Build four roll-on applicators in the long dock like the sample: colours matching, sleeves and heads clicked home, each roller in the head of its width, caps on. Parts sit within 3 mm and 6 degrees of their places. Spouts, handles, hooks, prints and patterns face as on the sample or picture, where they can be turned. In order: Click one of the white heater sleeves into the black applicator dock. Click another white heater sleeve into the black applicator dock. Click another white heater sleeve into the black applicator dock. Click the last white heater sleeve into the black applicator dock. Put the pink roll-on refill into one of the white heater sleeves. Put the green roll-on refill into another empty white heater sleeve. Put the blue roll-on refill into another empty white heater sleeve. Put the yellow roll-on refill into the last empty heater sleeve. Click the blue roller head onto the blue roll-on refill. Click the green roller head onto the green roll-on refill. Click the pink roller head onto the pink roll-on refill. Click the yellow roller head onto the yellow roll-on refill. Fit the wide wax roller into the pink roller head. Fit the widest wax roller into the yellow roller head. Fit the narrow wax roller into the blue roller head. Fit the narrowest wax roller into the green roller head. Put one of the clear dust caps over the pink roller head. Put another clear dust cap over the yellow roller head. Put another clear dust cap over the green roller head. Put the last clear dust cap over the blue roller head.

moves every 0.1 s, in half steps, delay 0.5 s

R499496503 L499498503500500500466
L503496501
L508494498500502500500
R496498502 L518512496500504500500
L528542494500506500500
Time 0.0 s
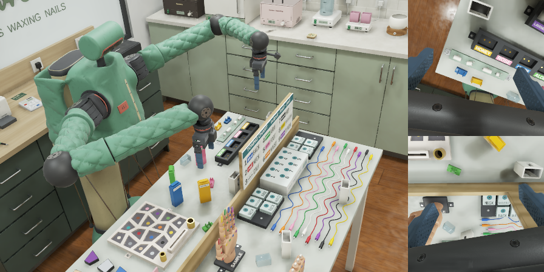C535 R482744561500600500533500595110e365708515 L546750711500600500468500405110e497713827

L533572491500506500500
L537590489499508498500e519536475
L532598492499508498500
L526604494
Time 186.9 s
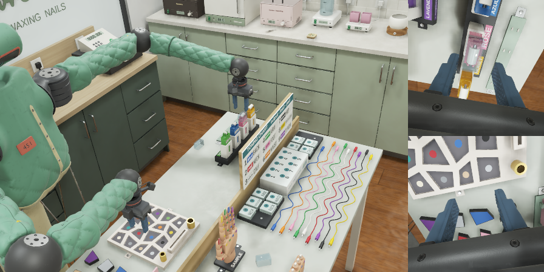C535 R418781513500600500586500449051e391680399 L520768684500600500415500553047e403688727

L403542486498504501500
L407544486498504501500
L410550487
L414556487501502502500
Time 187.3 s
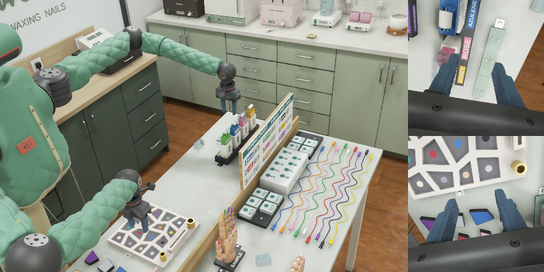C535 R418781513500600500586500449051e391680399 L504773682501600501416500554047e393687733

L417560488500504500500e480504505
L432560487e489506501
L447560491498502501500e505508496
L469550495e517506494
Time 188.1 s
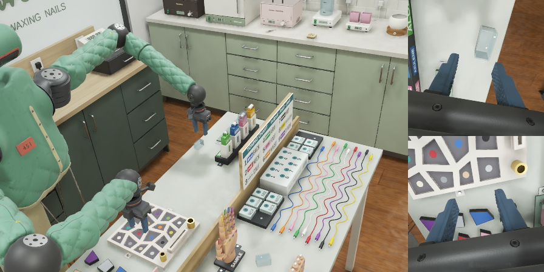C535 R418781513500600500586500449051e391681399 L469796677501600500418500558047e374685740

hold
L497508499
L498524501
L498532501
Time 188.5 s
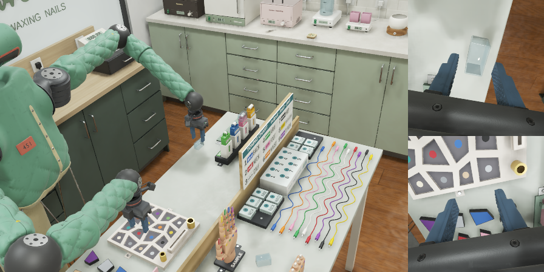C535 R419782513500600500586500449051e391681399 L466804677500600500419500558047e375686740

L500532500
L497524499
L496516500
L497504499
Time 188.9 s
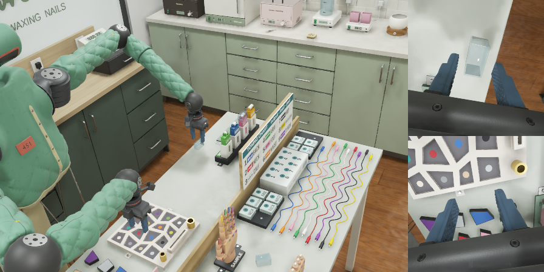C535 R418781513500600500586500449051e391680399 L466805677500600500419500558047e375686740

hold
L497496499
hold
L497498499502500499476
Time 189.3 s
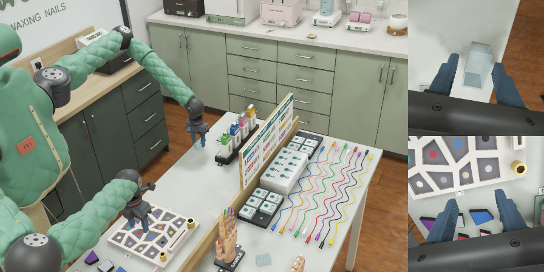C535 R419782513500600500586500449051e391681399 L466812677500600500419500558047e379687738

hold
hold
hold
hold
hold
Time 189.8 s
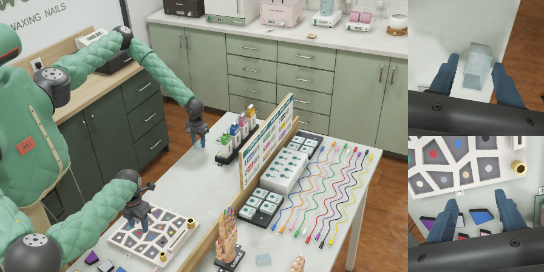C535 R418781513500600500586500449051e391680399 L466813677500600500419500558047e379688738

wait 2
L505476502
L516456506500498500500
L535438513
L553430519
L565430525500498500500
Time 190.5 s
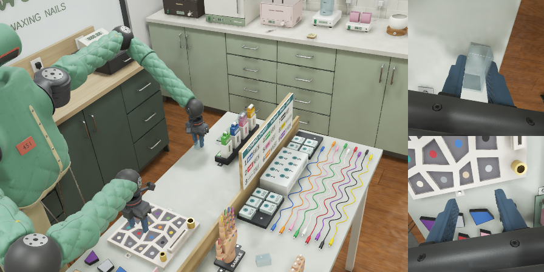C535 R418781513500600500586500449051e391681399 L466813677500600500419500558028e379688738

L572430526
L574434527500498500500
L577436528
L580436529502498499500
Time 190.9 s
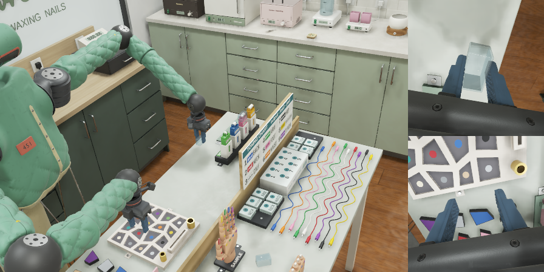C535 R418781513500600500586500449051e391680399 L470806679500600500418500557028e378687739

L578438530502496499500
L580438529
L582440530
L582444530502498499500e567502469
